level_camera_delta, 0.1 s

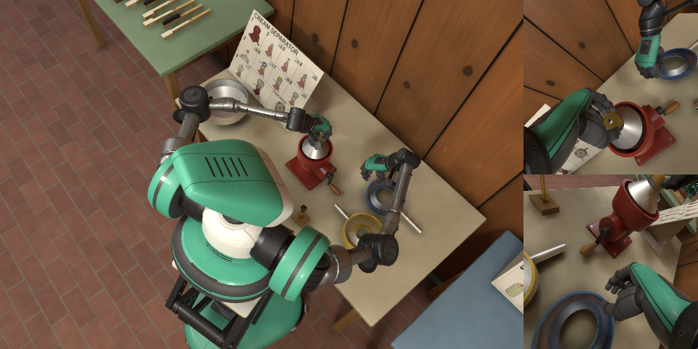R 428 1430 704, 13 99 -11, -80 17 57, 21, tips 15 29 124, 21 65 126, 4 65 125, -13 66 122, -28 68 109. L 210 1285 784, -1 100 1, -85 0 -53, 28, tips 15 -27 124, 23 -69 125, 4 -72 125, -13 -65 122, -27 -67 109. Base. Camera 1502, 1 89 45, 100 -1 0

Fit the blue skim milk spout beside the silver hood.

R499500501500500500501t500500500i500500500m500500500r500500500l500500500 L498499506500516499485t498472489i498519494m501511497r500500500l500500500
